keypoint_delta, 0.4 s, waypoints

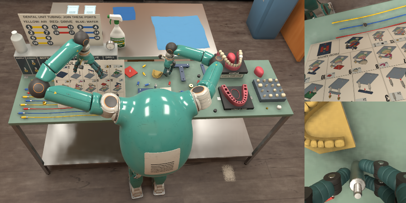R 185 1355 1242, 0 100 0, 54 0 84, 10, tips 0 -14 145, 12 13 147, -12 13 147. L -285 1081 972, 0 100 -1, -98 0 18, 126, tips 0 75 145, 12 -74 147, -12 -74 147. Base. Camera 1387, 5 81 59, 100 -6 0

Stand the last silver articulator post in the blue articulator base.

R498484499506501508495501490t500514493i500488495m500489495
